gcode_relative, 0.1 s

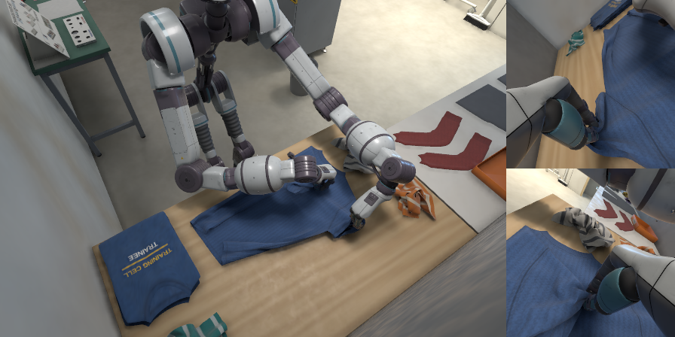R 642 118 842, 0 0 -100, 18 98 0, 0, tips 19 48 155, 25 68 156, 6 64 155. L 856 115 882, 11 2 -99, -9 100 1, 0, tips 21 -47 154, 29 -65 155, 5 -61 155. Base. Camera 1043 -495 1971, -46 32 -83, 57 82 0

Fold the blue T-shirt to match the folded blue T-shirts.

T1 G91 G1 X3.0 Y2.9 Z-1.4
